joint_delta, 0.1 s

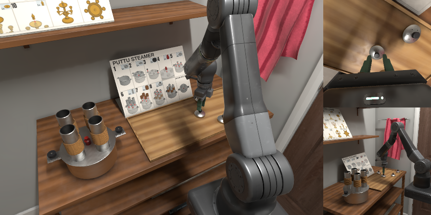R joints 8 48 87 0 45 -45, 552 -139 67, 0 0 -100, 59 -80 0, 32. Torso joints 494. Base. Camera -124 322 703, 73 -27 -63, -35 -94 -1

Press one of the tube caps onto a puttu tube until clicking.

B500500500
